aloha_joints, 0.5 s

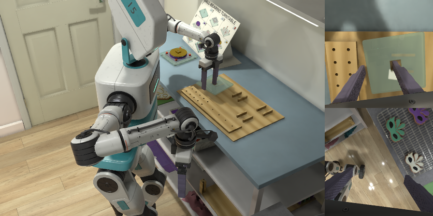R joints 6 110 11 119 115 -94 31, 323 -392 197, 0 0 -100, 0 -100 0, 128. L joints 93 89 -96 119 -91 88 -10, 344 418 42, 0 0 -100, 64 77 0, 68. Torso joints 360. Base. Camera 428 -1289 1194, -15 78 -61, 98 18 -2
[1.621, 1.554, -1.667, 2.077, -1.589, 1.531, -0.167, 0.53, 0.101, 1.916, 0.190, 2.082, 2.015, -1.646, 0.544, 1.00, 0.360, 0.000, 0.000, 0.000]

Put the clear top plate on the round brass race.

[1.617, 1.562, -1.669, 2.082, -1.594, 1.516, -0.170, 0.36, 0.101, 1.916, 0.189, 2.082, 2.015, -1.646, 0.545, 1.00, 0.360, 0.000, 0.000, 0.000]
